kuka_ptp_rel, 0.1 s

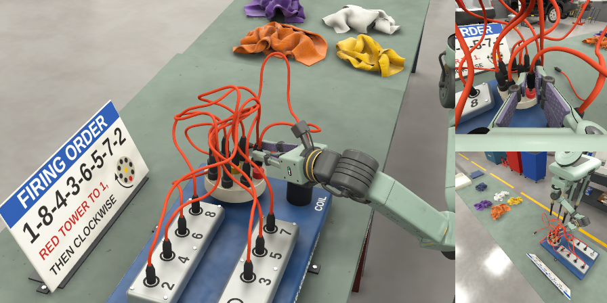R joints -110 54 47 102 71 83 41, 563 398 164, 86 -38 -33, -40 -92 1, 15. Torso joints 615. Base. Camera 154 1399 911, 36 -74 -57, -90 -44 0

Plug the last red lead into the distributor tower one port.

PTP_REL {A1 -0.04, A2 -0.35, A3 0.19, A4 -0.04, A5 0.23, A6 -0.01, A7 0.32}
GRIP(0.1)
